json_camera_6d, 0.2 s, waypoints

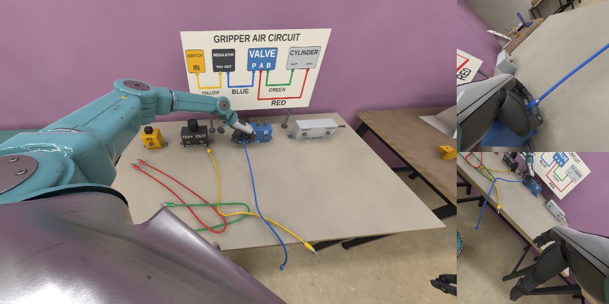R 464 326 287, 0 66 75, -16 -74 65, 96, tips 15 -12 123, 21 106 124, 4 106 125. L 71 -39 719, 1 69 72, -99 8 -7, 1, tips 19 -35 106, 18 -57 107, 6 -45 63. Base. Head 34 49. Camera 1408, 0 -66 -75
{"right": {"position": [0.464, 0.326, 0.287], "rotation": [-0.988, 0.116, -0.104, -0.156, -0.743, 0.651], "gripper": 0.096, "thumb": [0.015, -0.012, 0.123], "index": [0.021, 0.106, 0.124], "middle": [0.004, 0.106, 0.125]}, "left": {"position": [0.071, -0.039, 0.719], "rotation": [0.108, 0.719, -0.686, -0.994, 0.084, -0.068], "gripper": 0.001, "thumb": [0.019, -0.035, 0.106], "index": [0.018, -0.057, 0.107], "middle": [0.006, -0.045, 0.063]}, "base": [0.000, 0.000, 0.000], "head": [0.594, 0.851]}

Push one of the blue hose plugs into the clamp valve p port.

{"right": {"position": [0.463, 0.326, 0.287], "rotation": [-0.988, 0.116, -0.104, -0.156, -0.743, 0.651], "gripper": 0.096, "thumb": [0.015, -0.012, 0.123], "index": [0.021, 0.106, 0.124], "middle": [0.004, 0.106, 0.125]}, "left": {"position": [0.071, -0.039, 0.719], "rotation": [0.108, 0.720, -0.686, -0.994, 0.084, -0.068], "gripper": 0.003, "thumb": [0.018, -0.033, 0.106], "index": [0.018, -0.059, 0.107], "middle": [0.006, -0.045, 0.063]}, "base": [0.000, 0.000, 0.000], "head": [0.594, 0.851]}
